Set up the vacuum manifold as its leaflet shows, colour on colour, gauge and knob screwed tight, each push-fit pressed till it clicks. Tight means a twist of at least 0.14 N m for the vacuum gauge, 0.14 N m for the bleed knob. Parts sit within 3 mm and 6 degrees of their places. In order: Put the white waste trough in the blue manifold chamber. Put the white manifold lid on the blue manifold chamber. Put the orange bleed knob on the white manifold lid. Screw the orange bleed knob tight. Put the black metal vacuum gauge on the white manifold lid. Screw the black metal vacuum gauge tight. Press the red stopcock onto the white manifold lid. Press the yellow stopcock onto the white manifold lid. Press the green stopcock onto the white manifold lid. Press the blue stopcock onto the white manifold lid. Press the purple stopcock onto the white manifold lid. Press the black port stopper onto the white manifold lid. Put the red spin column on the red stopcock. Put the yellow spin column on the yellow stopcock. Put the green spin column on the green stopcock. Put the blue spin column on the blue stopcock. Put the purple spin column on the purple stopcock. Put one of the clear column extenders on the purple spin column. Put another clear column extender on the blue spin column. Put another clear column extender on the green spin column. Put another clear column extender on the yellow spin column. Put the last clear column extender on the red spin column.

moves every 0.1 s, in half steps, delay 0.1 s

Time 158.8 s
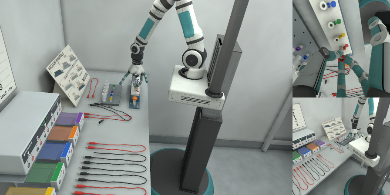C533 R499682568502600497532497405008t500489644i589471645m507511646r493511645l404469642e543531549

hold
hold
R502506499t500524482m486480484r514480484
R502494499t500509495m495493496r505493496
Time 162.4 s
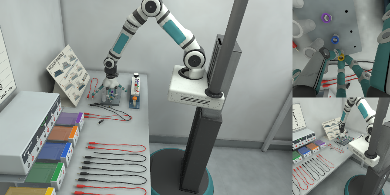C533 R459700553500600501532500405012t500486647i613464629m508511647r492511647l391465633e513551544

R546452528498510499500t500516491i494502505m491488492r507490493l505502504
R562452537498514499500t500515491i494502505l504501503
R571452542500516500500i494502505l502501501
R574454545501516498500t500517490i494502505m491486490r508489492
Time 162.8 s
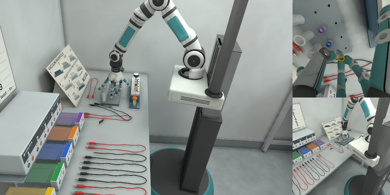C533 R470689560499600500523500403010t500487646i605466636m507511647r492511646l400467640e527539547

R574456545501518498500t500519488i495502504m490485488r510487490l499500499
R574458545500518500500t500521486i498501502m489483487r511486489
R574460545500516500500l497499498
R571466542501514498500m489484488
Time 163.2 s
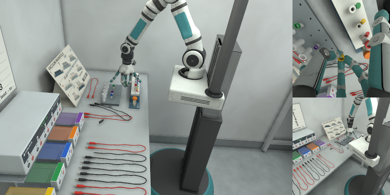C533 R486679570499600500510500401009t500487646i599468640m507510647r492510646l404469643e542531548

R562480536501512498500r510486489
R550496530501510498500
R530510517
R512518508
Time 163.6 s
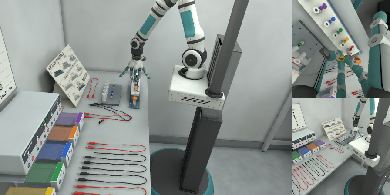C533 R498676577500600500501500400009t500487646i598468641m507510647r492510646l403469642e548529550

hold
R500504500
hold
hold
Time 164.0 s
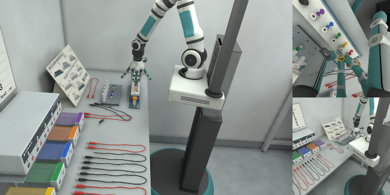C533 R499678577500600500502500400009t500487646i598468641m507510647r492510646l403469642e547530550

R500498500499502498500t500524483m487481485r512483487
R501500498499502496500t500532473m482475477r517477479l497499498
R501502498499500496500t500533472m482474476r517476478
R502504501m481474475r517476477
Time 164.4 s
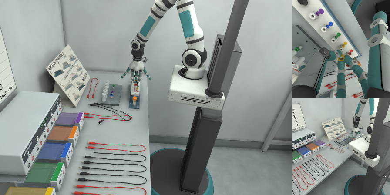C533 R499679577503600499501499400009t500488646i598468641m507510647r492510646l402468641e545531551

R501508502m481473475
R502514501t500530476m483474477r517477479l501500500
R502518501t500525481i500500499m486478482r514481484
R502518501t500524484m487480484r513482486
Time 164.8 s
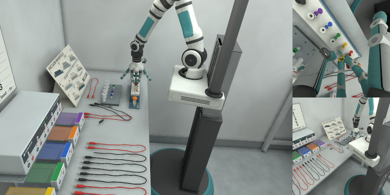C533 R499681577503600499501499400009t500488645i598468641m507510646r493510646l402468641e543532552

R502522499t500527480i501499499m484478481r514480483
R502526499t500530476m482476478r516478480l496499497
Rt500533472i505498497m481474475r517476477
Rr517476478
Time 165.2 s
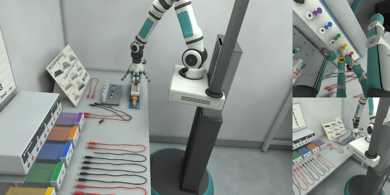C533 R499682577503600500501500400008t500488645i595469643m508510646r493510645l406469644e542532553

Rt500532473
hold
Rt500525481i501500499m485479483r513481485l496498497
R502508499t500509495i499500500m494492496r505493496l498499499
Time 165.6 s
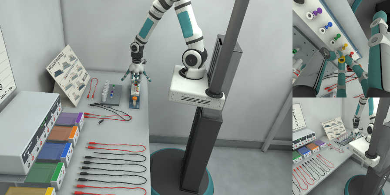C533 R499682577503600500501500400008t500488645i598468641m508510646r493510645l406470644e542532553

R502496499t500499500m499500500r500500501l499500500
R502496501m500501500r500501500
R502498501r500501499
R502498501t500501499m500501499r500501499
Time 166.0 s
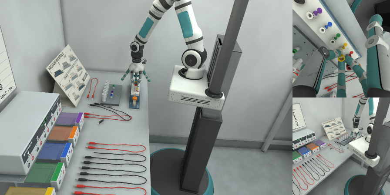C533 R499681577503600499501499400013t500486646i593469644m509512647r492512645l405470643e543532552

R502494501t500498499i506498496m502503499r498503499l496498497
R502486501t500495499m503505499r497504500
R500476500l497499498
R490466505499496502500t500497501i505499497m502502501r498502501l495498497
R474464515499492502500i510497493m501501501l490497493
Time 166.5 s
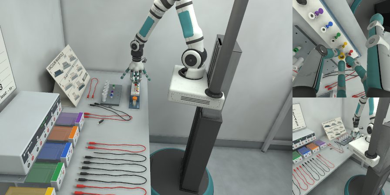C533 R498678577503600499501499400022t500481645i595469643m511516646r490516645l402468641e547530550

R453488525500490500500t500499501i514496489r499500501l491497493
R433518534500486500500i511497492r499500501l490497492
R423538539501484502500
R425546540501484504500i505498496l495498495
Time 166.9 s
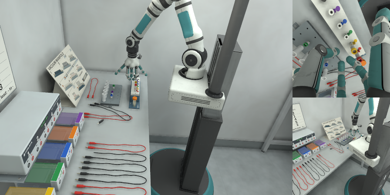C533 R486677583502600499511499401024t500480646i605466636m512516647r488516646l391465633e537535555

R428548539501484504500i504499497l497499497
R428548537501484502500i504499497
R429548535501484502500i504499496
R434550532501484502500i504499496
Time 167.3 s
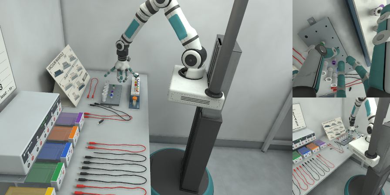C533 R470688592501600500523500403024t500480646i609465633m512516647r488516646l388463629e523548562

R448548526499488502500i503499497
R465542519499492502500
R482534511501494502500
R495526503501498502500
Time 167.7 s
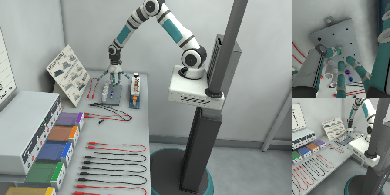C533 R459698597501600500531499405024t500480646i612464630m512516647r488516646l388463629e516556566

hold
R502502501
hold
hold
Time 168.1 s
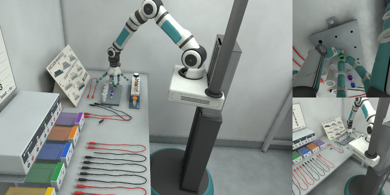C533 R459701597500600500532500405024t500480646i612464630m512516647r488516646l388463629e515559567

R502502499t500501500m499499500r501499500
R502504499t500504500m497496500r503496500
hold
Rt500504500m497496500r503496500
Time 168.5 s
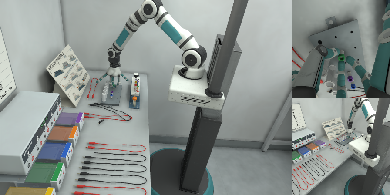C533 R459702597500600500532500405018t500483646i612464630m510514647r490514647l388463629e514559567

Rt500504500m497496500r503496500
R502494499t500504500m497496500r503496500
R502484499t500501500m496495500r503496500
R504472499t500507496i499500501m495494496r504494496l502501501
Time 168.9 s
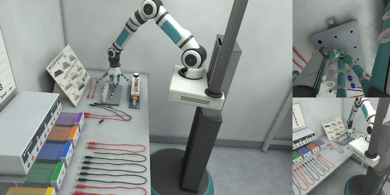C533 R459701597500600500532500405012t500485647i612464630m508511648r492511648l388463629e515558567

R511454499500504500500t500515491i494502505m492489491r508489491l506502505
R522440496500508500500t500521485m489485486r511485486l506502505
R545436489500514500500i494502505m489486488r511486488l506502505
R568438481500518500500t500520487i494502505m490486489r510487489l506502505
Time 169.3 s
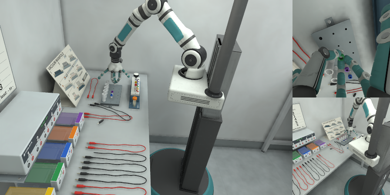C533 R462691596500600500527500404009t500487646i607465634m507510646r493509646l393465634e519552565

R586448478500520500500t500519488i494502505l506502504
R594460474498520499500i494502504r510486489l506502504
R595468475498520499500i494502504l506502504
R593470476501518498500i493502504l507502504
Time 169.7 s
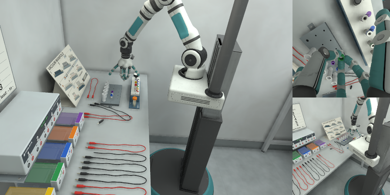C533 R483680590499600500511500401009t500487646i600468640m507510646r493510646l400468639e537536558

R582476477501516498500i493502504l507502504
R568486481498514499500i494502503l507502504
R545500489i495502503l505502503
R525510495i496501502l504502502
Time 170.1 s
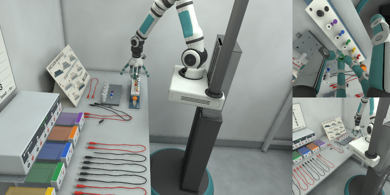C533 R498677586499600500501500400009t500487646i593470644m507510646r493510646l408470644e547531554

R509510498501500498500
hold
hold
hold
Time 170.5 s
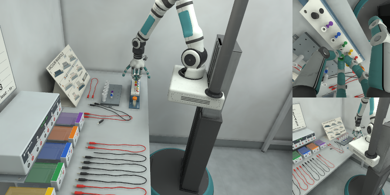C533 R499678586500600500501500400009t500487646i590471645m507510646r493510646l411471645e546531554

R502502501497500497500t500522484m488483486r512483487
R499506502493500496500t500530475m483476478r517477479l499499500
R499512502t500531474m483475477r517476478
R502514501l501500500
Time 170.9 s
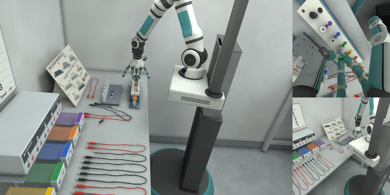C533 R499680586502600497501497400008t500488645i590471645m507510646r493510646l410471645e544532556

R502516501m482475476r517475477
R502518501
R502522499
R502524499
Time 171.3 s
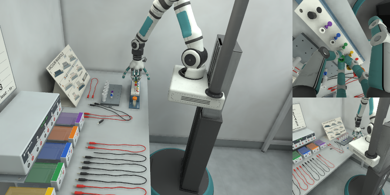C533 R499682586501600497501497400008t500488644i590471645m507510646r493510645l411471645e542533557

R502522501
hold
R504522499
hold
R502520499t500523483m486480484r514480484
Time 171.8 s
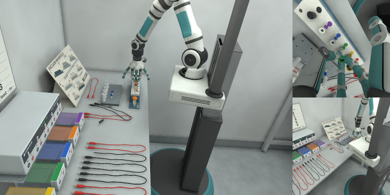C533 R499682586501600497501497400008t500489644i590471645m507510645r493510645l411471645e542534557

R502508499t500508495m495493495r505493495
R502496499t500499500m500500501r500500501
R502498501m500501500r500501500
R502498501
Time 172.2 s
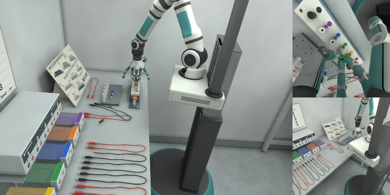C533 R499681586502600497501497400012t500486645i590471645m508511646r492511646l411471645e543533557

Rt500500499m500500499r500500499
R502494499t500497499i503499499m502503499r498503499l497499499
R502484501r497503499
R498474499t500498500i502499499
R483470488502496501500t500498501i507498496m502502501r498502501l492497496
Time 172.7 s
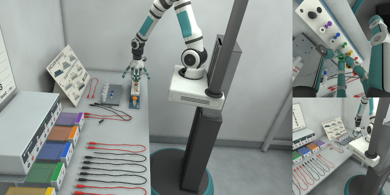C533 R499680586502600497501497400017t500484644i593470644m510513645r491513645l409470644e544532556

R461470476502492501500t500498502i511497493r499502501l486495491
R438484464502488501500t500498502i515495489m501502501l485495490
R422500455500486500500i513496490r499501501l488496491
R414512451499484502500t500499501i509497492l492498494
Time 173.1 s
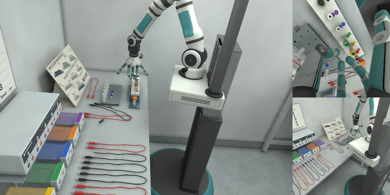C533 R488675580502600499508499400022t500481646i605466636m511516646r489516646l396466636e541533551

R413518451501484502500i506498495l494498495
R416526454501484502500t500499500m501500500
R422536455501484502500l497499498
R436556464499484504500
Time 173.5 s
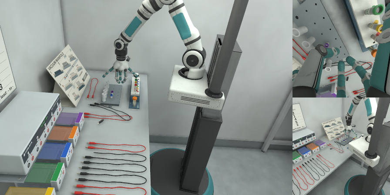C533 R469680569501600500520500402024t500480646i613463629m512516646r488516647l388464630e528540549

R452574473499484504500
R473576486499488502500
R489566495499492502500l499500499
R498548499501494502500
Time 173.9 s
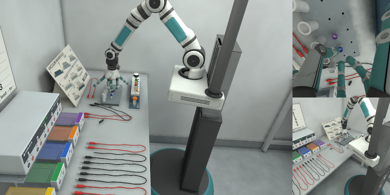C533 R459695564501600500530500405025t500480646i613463629m512516646r488516647l389464631e515550549

R502532501
R504514501499500502500
R504504501
hold
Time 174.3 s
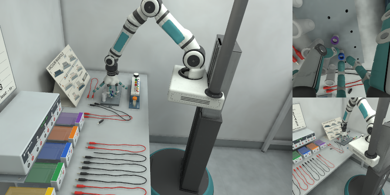C533 R459701564500600500532500405025t500480646i613463629m512516646r488516647l389464631e513553550

hold
R502500501t500503500m498498500r502497500
R502504501t500504500m497497500r503496500
R502502501t500504500r503496500
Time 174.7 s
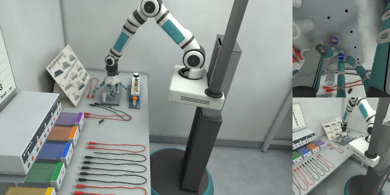C533 R459702564500600500532500405021t500482646i613463629m511515646r489515647l389464631e513553550

Rt500504500m497496500r503496500
Rt500504500m497496500r503496500
R502496501t500504500r503496500
R502486501t500499500r501499499
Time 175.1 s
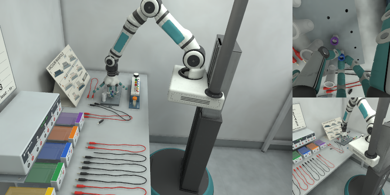C533 R459702564500600500532500405013t500485647i613463629m508512647r492511648l389464631e513553550

R502474501t500507495i499500501m496494496r505494495l499500499
R503458503500502500500t500515490i496501503m492489492r509488491l502501502
R507444504500506500500t500521486i493502506m489485488r511485488l505502504
R515430511500510500500l507502506
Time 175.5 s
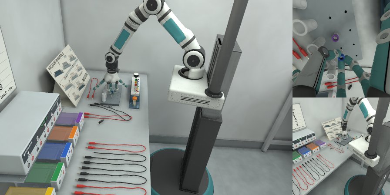C533 R459693564500600500530500405009t500487645i609464633m508510646r493510646l391465633e518548549

R527422521500512500500t500519488i494502505l507502505
R544428534500512500500i494502505l506502505
R559444547498514499500i494502505l505502504
R569462554499514498500i494502504l505502504
